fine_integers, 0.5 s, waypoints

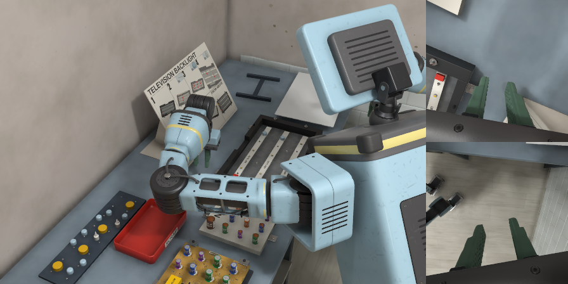R 439 -261 143, 1 0 -100, 85 -52 1, 36. L 520 337 81, 0 -1 -100, 62 78 -1, 25. Base. Camera -577 804 1025, 74 -34 -59, -42 -91 1
43921,-26141,14311,27338,15320,92,3587,52027,33711,8076,10373,29606,-116,2539,0,0,0

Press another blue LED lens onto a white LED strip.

43926,-26147,14295,27333,15318,86,3587,47674,52717,8168,10378,29595,6,2539,4,-5,1
